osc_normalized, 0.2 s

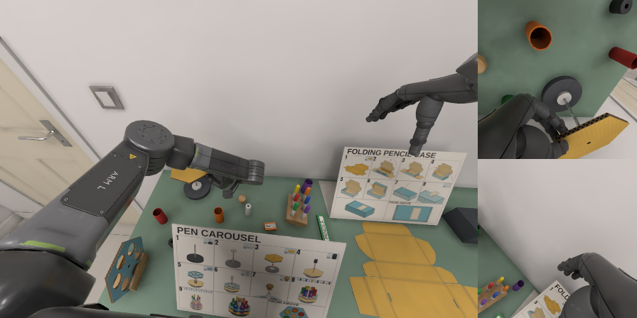R 405 -301 459, 0 0 -100, 97 26 0, 96, tips 15 -12 123, 21 106 124, 4 106 125, -13 107 122, -28 104 102. L 498 166 157, 49 87 -3, 6 1 100, 2, tips 16 -38 124, 25 -54 126, 7 -55 125, -10 -43 55, -22 -42 51. Base. Head 5 46. Camera 72 4 690, 69 6 -72, 9 -100 0

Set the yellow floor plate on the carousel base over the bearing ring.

[0.000, 0.000, 0.000, 0.000, 0.000, 0.000, -1.00, 0.000, 0.000, 0.000, 0.000, 0.000, 0.000, 0.000, 0.000, 0.000, 0.000, 0.000, 0.000, 0.000, 0.000, 0.000, -0.010, -0.004, 0.000, 0.020, 0.050, -0.002, 1.00, 0.000, 0.000, 0.000, 0.000, 0.000, 0.000, 0.000, 0.000, 0.000, 0.000, 0.000, 0.000, 0.000, 0.000, 0.000, 0.000, 0.000, 0.000, 0.000, 0.000]
